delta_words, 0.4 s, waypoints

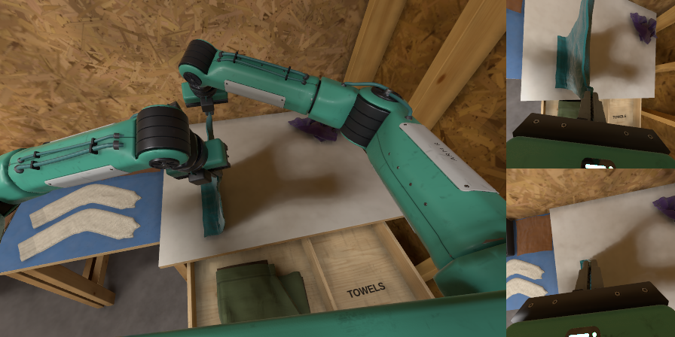R -132 402 580, -9 88 46, 98 -1 21, 4. L -85 400 337, 21 88 43, 96 -26 7, 3. Base. Head -6 49. Camera 866, 0 76 66, 100 0 0

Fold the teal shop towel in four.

R right 32 down 30 away 7 tipaway 0 close 4 L right 33 down 28 away 7 close 2 B500500500
